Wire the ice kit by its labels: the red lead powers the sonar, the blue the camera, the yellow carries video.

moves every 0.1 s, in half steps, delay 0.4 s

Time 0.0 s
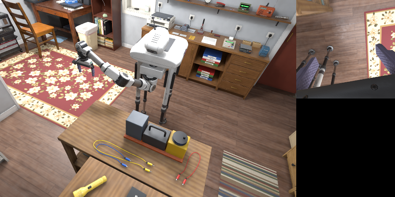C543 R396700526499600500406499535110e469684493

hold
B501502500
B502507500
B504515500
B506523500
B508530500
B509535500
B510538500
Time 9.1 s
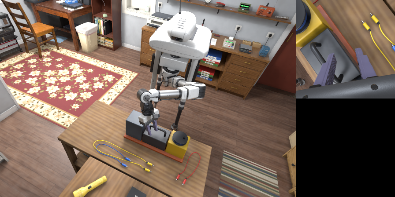C543 R524696389528591469425501433038e590657443

R484572422497470499500
R484564430497474499500
R486550447498480501500
R491532464498486501500
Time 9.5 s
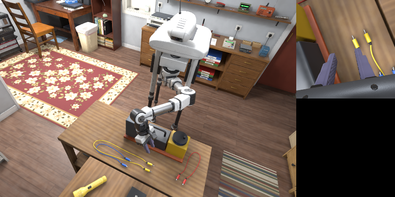C543 R522711368536591478445501416031e575665435

R495516482
hold
hold
hold
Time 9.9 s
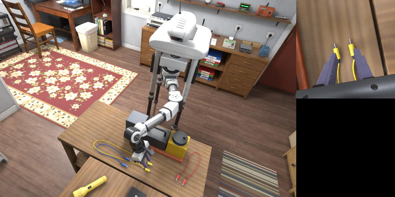C543 R519723355539591484461501408031e558675431

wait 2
R501514497498498501500
R503530494
R505542493
R503542494500498500500
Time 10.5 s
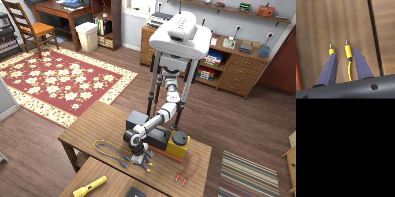C543 R518724354539591484462500407031e555677431

R501538497
R499530498
R500516500
hold
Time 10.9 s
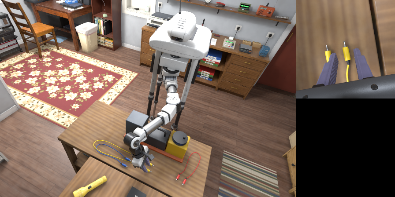C543 R519731352539591484463500407031e555679430

hold
R500506500500500500469
hold
hold
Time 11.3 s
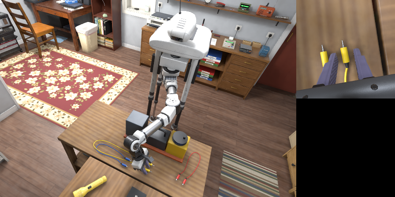C543 R519735352539590484464499407031e555682430

hold
hold
hold
hold
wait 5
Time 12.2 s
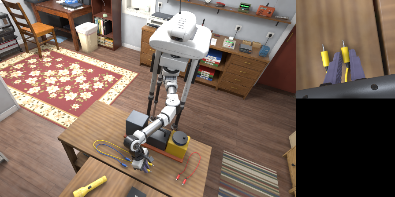C543 R519735353539591484464500407012e555682430

R501488497
R499466498
R498428501500502500500
R490404507500504500500
R473398521500514500500
R451408537500524500500
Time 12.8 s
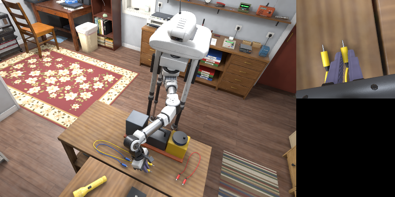C543 R519734352539591484464499407011e555682430

R434420550501532497500
R421432557502536499500e495466512
R417438561502538499500
R419438560500538500500
